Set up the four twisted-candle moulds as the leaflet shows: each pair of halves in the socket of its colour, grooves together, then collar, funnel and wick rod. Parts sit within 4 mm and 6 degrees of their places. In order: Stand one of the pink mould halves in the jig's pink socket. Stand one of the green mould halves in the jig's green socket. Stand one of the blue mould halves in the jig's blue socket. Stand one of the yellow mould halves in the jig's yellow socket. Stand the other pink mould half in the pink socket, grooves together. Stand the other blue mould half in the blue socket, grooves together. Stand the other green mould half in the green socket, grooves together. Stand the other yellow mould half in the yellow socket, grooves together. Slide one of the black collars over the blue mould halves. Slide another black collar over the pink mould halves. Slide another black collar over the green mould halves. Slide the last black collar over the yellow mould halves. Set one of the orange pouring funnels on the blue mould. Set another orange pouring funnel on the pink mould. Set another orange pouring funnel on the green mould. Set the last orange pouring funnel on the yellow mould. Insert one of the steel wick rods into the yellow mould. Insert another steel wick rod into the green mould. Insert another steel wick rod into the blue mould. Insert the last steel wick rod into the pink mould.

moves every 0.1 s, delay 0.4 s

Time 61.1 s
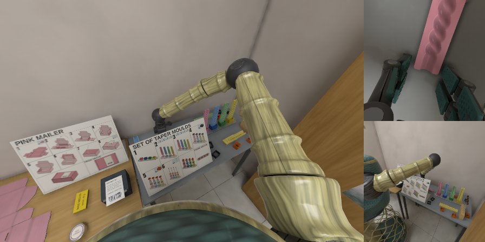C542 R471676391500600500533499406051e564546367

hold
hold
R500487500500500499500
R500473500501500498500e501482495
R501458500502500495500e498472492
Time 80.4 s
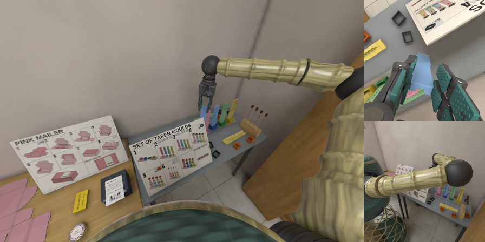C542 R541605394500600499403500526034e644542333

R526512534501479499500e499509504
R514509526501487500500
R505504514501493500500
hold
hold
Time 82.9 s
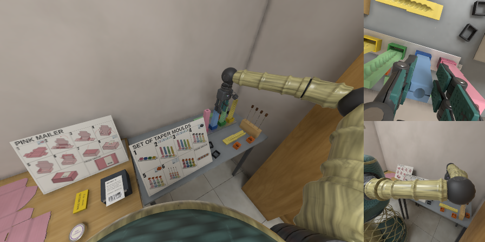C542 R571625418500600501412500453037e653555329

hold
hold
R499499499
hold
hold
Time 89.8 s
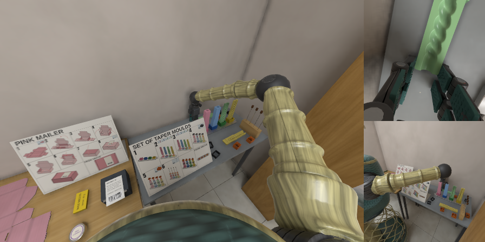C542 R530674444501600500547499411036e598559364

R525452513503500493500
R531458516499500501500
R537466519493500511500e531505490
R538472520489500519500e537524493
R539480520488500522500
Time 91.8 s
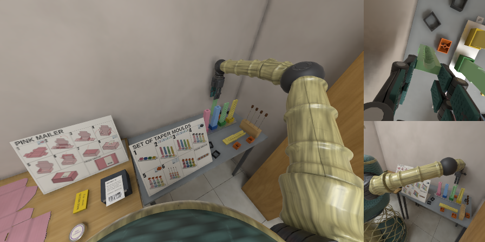C542 R572627466500600500547500412036e612545355

R503443491500481500500e503478491
R505443489500480499500e504479489
R507443486500479499500e507480488
R509445482499479500500
R512448477499478500500
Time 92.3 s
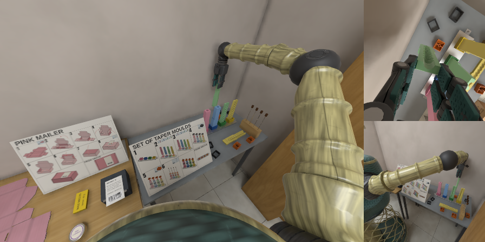C542 R573600464500600500566500425034e613534351

R514453472500478500500
R517463465500479500500e530489474
R521474461499479500500e537497472
R523491459499480500500
R522507460499481500500
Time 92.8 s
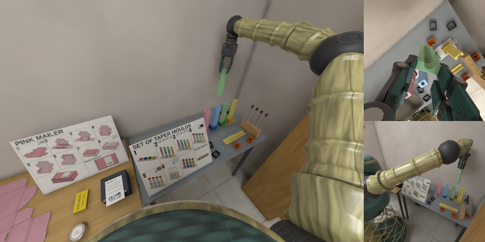C542 R577572457500600499588499453034e618522343

R519525462499480500500
R516538466499480500500e539524476
R512549474499480501500e533529483
R508555483499481501500e524527489
R502557492499483500500e515525497
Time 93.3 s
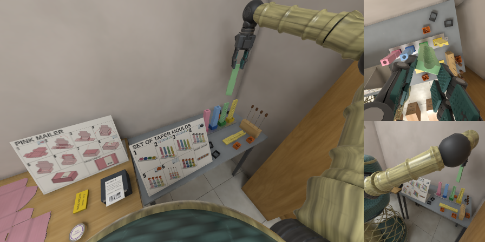C542 R589560435501600500600499495034e638520327

R498557499500484500500e508523503
R495555505500486500500e502519507
R493552509500490500500e497516511
R493541510500495500500e495512511
R494528508e495508509
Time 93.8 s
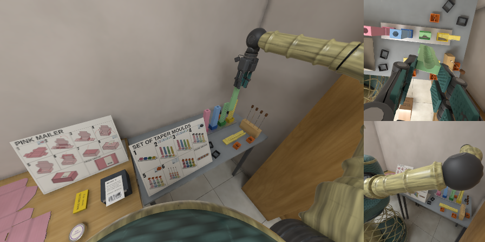C542 R594586423501600499595500532034e654534319

R496513504
hold
hold
hold
hold
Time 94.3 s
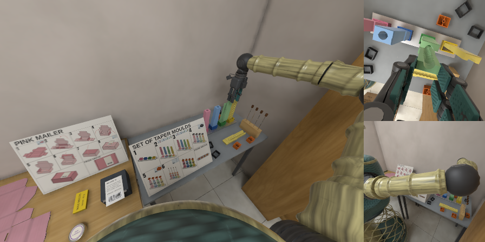C542 R592611427500600499589500547034e652542324

R498505500501500501500
R498510501502499501500
R499513501
R500514500
R499514500
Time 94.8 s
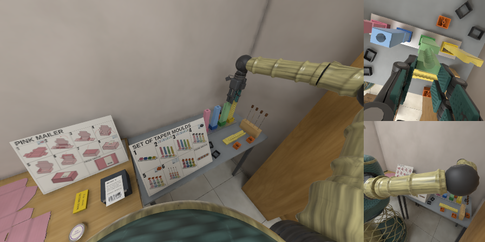C542 R592612428500600499589500546034e652542325

R499514500
R499514500e502509501
R499513500e502508501
R500507500
hold
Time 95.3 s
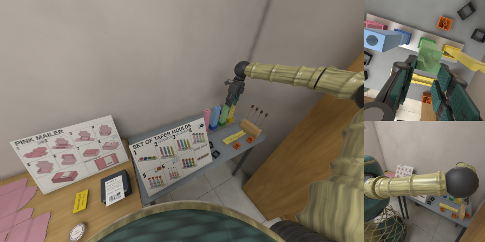C542 R591620428499600501588500547034e653544325

R499499499501500500500
hold
hold
hold
R499500500500500500517
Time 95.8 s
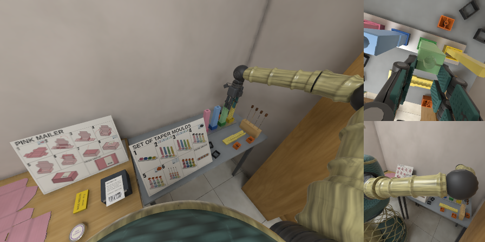C542 R591625428500600501588500547034e653547326

hold
hold
hold
R499499499
hold
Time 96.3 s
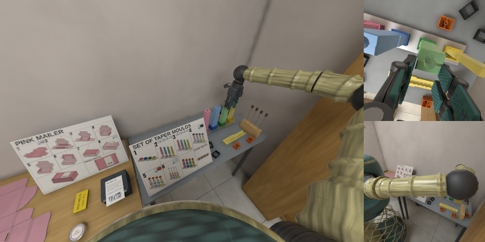C542 R591625428499600501588500547037e653547326

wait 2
R505507494499493499500
R511514488498485499500
R516521483497476498500
R519525482497469497500e512513490
R518527482497466496500e511514491
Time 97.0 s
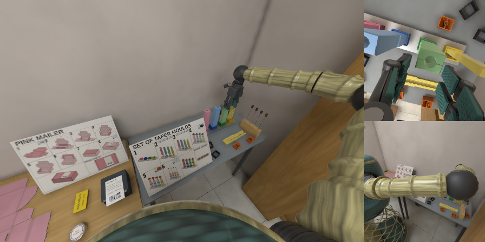C542 R591625428499600501588500548051e653547326

R516526483497465495500e509511492
R515525485498464495500e507509494
R514525485498464495500e509509491
R515526485499464495500e509510491
R515527486500464495500e510510489
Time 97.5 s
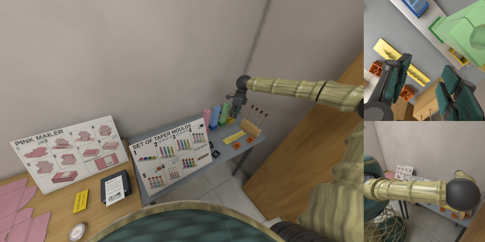C542 R600637420504600497557500582051e659552321

R515529485501465495500e512511486
R515529484501467495500e513512484
R514525486501474496500e513511483
R511520489501482498500
R505511494501490499500
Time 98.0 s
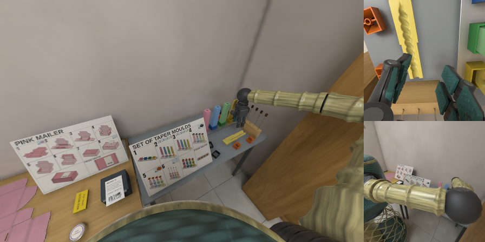C542 R609653411516599502484500599051e664557316

hold
hold
hold
R503512501
R505524502
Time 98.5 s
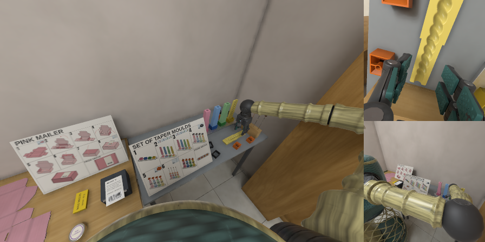C542 R615664405518598510450500586051e669562309

R504525502
R503518502
R501509500
hold
hold
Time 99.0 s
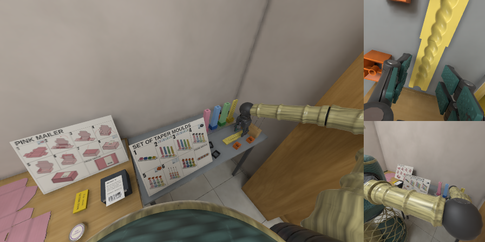C542 R616669406518598510450500587051e669563310

R500499500500500500482
hold
hold
hold
hold
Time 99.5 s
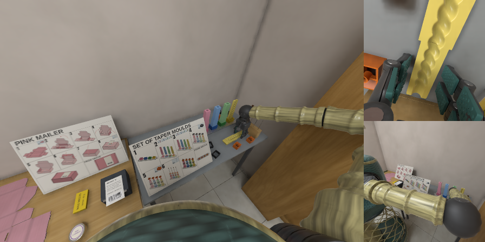C542 R617674406518598510450500587051e668564312

hold
R492500496500500500497e501503499
R484500491
R479500488
R477499488
R479499488
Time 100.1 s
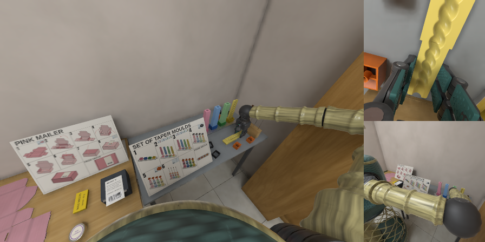C542 R617674406518598510450500587035e668564312

R483499490
R489499493
hold
hold
hold
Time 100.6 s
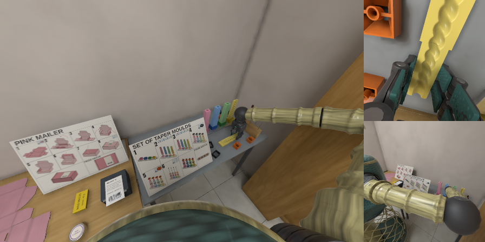C542 R608674401519598510450500586035e667564313

R499500500500500500516
hold
hold
R500499500
R504499502
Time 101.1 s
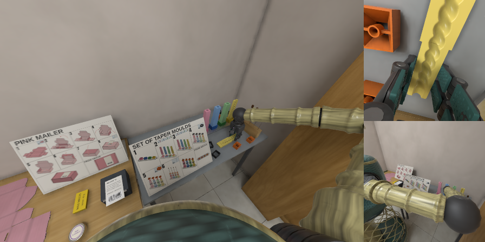C542 R605674399518598510450500587036e666563314

R511499506
R517500510e504504495
R520500511
R520500511
R519498511
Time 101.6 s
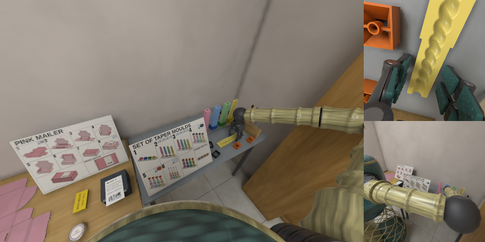C542 R606674400518598510450500587051e666563314

R513499508
R506499503
hold
hold
R499500499500500500483
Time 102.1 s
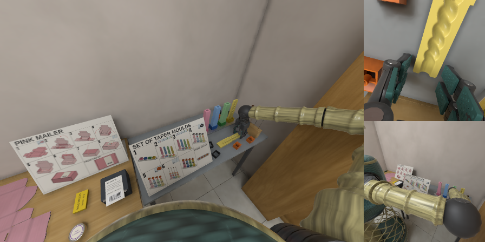C542 R616674406518598510450500587051e668564312

hold
hold
hold
hold
hold
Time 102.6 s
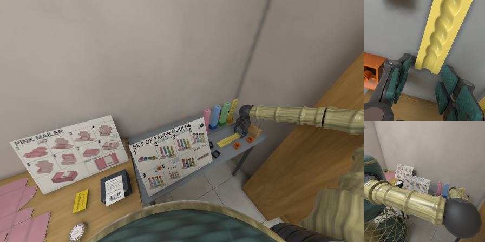C542 R617674406518598510450500587041e668564312

R499489500
R497476499498500502500
R494464497496500507500e507496488
R491456495493500513500e509498485
R486454492490500517500e508497486
R481454490489500519500e506497489
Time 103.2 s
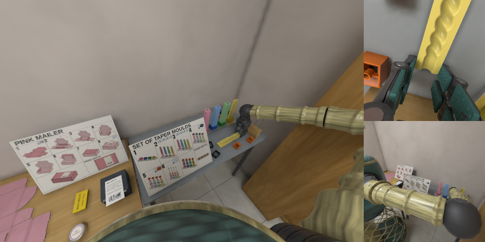C542 R617671406518598510450501587036e668564311

R475458486489500518500
R471460484491500515500
R467464482498500503500
R465468481506500490500
R463473480510500483500
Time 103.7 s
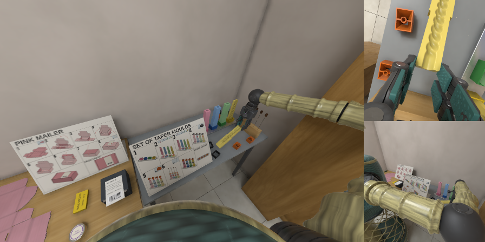C542 R610649402491599494450500587036e672562304

R463478480510500480500e490481512
R464484480510500481500e486483518
R466490481509500484500
R469497482502500496500
R470502483495500508500
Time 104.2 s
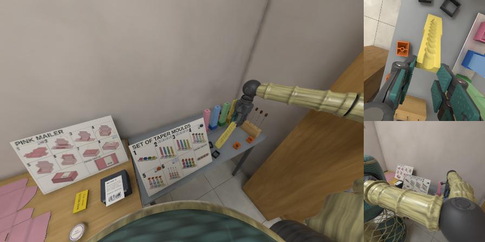C542 R592631392501600500450500587036e671556303

R474505485492500513500
R480506488492500513500
R489506494494500508500
R496504498
hold
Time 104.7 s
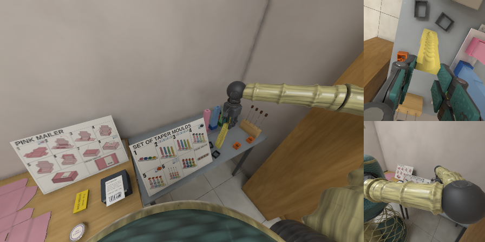C542 R575627382510599506450500587036e666549310

R500503500
R501502500499501501494
R501495501
R503486504500504500494
R509480514500511500500e500499499
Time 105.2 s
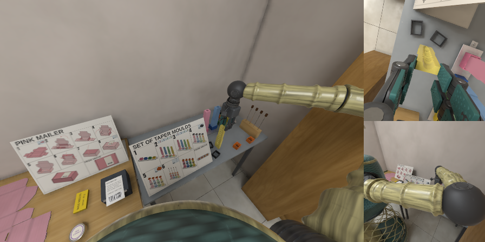C542 R571627380501600500450500586036e666550310

R517479526500518500500
R524481536500526500500
R528482541500532500500
R529484541500535500500
R528486539501536499500e494495507
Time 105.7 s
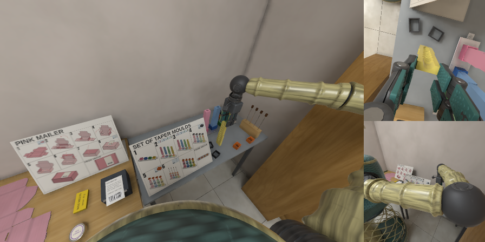C542 R574621384500600500461501592034e667549310

R527489539501536499500e492496510
R527492539501536500500e491495511
R528494540501537500500e489494513
R529496542501536499500e486494516
R530498543501534499500e484496519
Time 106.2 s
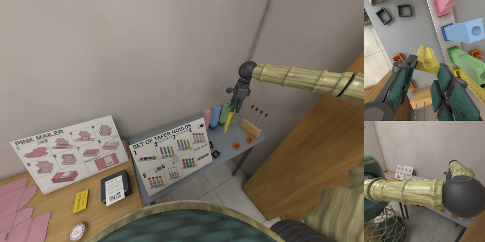C542 R589612406500600499522501597034e664546312

R529500543501531499500e484499519
R523502534501523500500e486500517
R516503524501514500500
R508501512501507499500
hold
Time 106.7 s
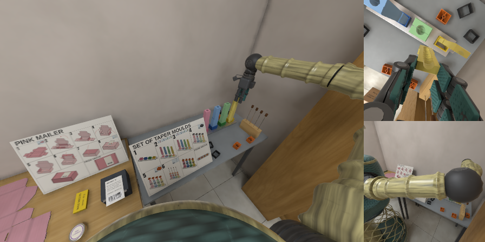C542 R605610429500600499578501562034e657543320

hold
hold
R499506500501500501500
R499512501502500502500
R499514500502500501500
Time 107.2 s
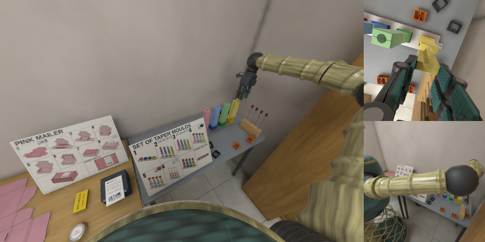C542 R611611438500600500589500546034e652542325

R499513499
R499514499
R499514500
R499514500
R499512500e501508502
